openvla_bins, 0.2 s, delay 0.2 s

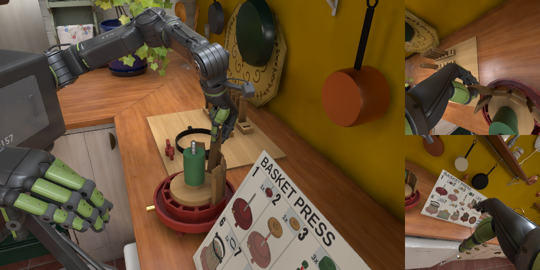R -175 104 374, 34 81 49, 94 -30 -16, 96, tips 15 -12 123, 21 106 124, 4 106 125, -13 107 122, -28 104 102. L 40 7 805, -28 89 37, -63 12 -77, 7, tips 15 -35 124, 25 -57 126, 5 -57 126, -10 -43 56, -22 -42 51. Base. Camera 1502, -1 -86 -51

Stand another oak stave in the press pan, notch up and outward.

128 128 128 128 128 128 255 128 128 128 128 128 128 128 128 128 128 128 128 128 128 128 131 130 126 134 127 135 0 128 128 128 128 128 128 128 128 128 128 128 128 128 128 128 128 128 128
